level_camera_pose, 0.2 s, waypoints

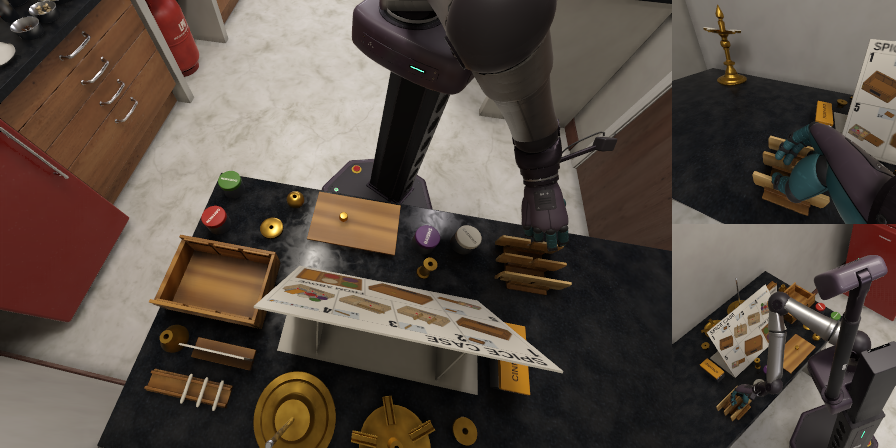R 482 601 272, 51 85 -16, -20 -6 -98, 18, tips 15 30 124, 24 63 125, 6 63 125, -10 40 66, -22 39 59. Base. Camera 699, 0 90 45, 100 0 0
R621650318551585484480494402018t500500500i500500500m500500500r500500500l500500500 B500500500

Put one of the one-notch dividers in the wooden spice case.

R621654319551585484480494402018r500500501l501500500
